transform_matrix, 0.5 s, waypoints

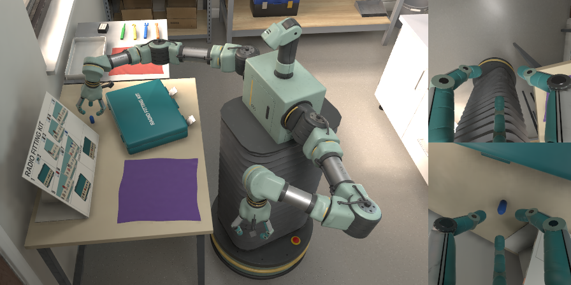R 661 -475 83, 22 -13 -97, 29 96 -7, 51, tips 0 -33 147, 31 18 146, -27 16 146. L 353 386 174, 0 0 -100, 100 -10 0, 64, tips 0 40 147, 34 -20 147, -34 -20 147. Base. Camera 761 909 1259, -31 -61 -73, -90 44 2
right matrix: -0.932 0.285 0.222 0.661 0.260 0.956 -0.134 -0.475 -0.251 -0.067 -0.966 0.083; gripper: 0.051; thumb: 0.000 -0.033 0.147; index: 0.031 0.018 0.146; middle: -0.027 0.016 0.146
left matrix: 0.097 0.995 0.001 0.353 0.995 -0.097 -0.002 0.386 -0.002 0.002 -1.000 0.174; gripper: 0.064; thumb: 0.000 0.040 0.147; index: 0.034 -0.020 0.147; middle: -0.034 -0.020 0.147
base: 0.000 0.000 0.000

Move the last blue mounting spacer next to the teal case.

right matrix: -0.932 0.285 0.223 0.665 0.260 0.956 -0.136 -0.479 -0.252 -0.069 -0.965 0.045; gripper: 0.038; thumb: 0.000 -0.025 0.147; index: 0.025 0.014 0.147; middle: -0.022 0.013 0.146
left matrix: 0.097 0.995 0.000 0.353 0.995 -0.097 -0.003 0.386 -0.003 0.001 -1.000 0.174; index: 0.035 -0.020 0.147; middle: -0.035 -0.020 0.147
